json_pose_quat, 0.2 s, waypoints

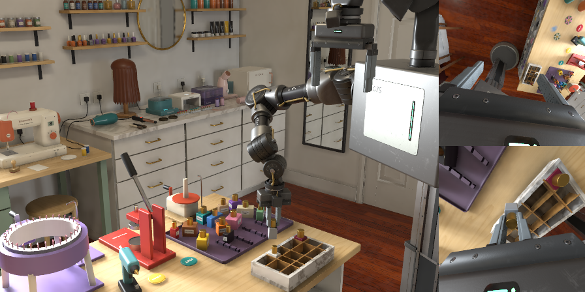R 277 -380 146, 1 0 -100, -99 17 -1, 21. L 400 149 724, 0 0 -100, 45 -89 0, 110. Base. Camera 981 989 881, -33 -90 -28, -94 35 -1
{"right": {"position": [0.277, -0.380, 0.146], "rotation": [0.002, -0.645, 0.764, -0.004], "gripper": 0.021}, "left": {"position": [0.400, 0.149, 0.724], "rotation": [0.001, -0.972, -0.233, 0.001], "gripper": 0.110}, "base": [0.000, 0.000, 0.000]}

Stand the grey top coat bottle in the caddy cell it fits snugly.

{"right": {"position": [0.189, -0.344, 0.154], "rotation": [0.000, -0.513, 0.859, -0.002], "gripper": 0.000}}
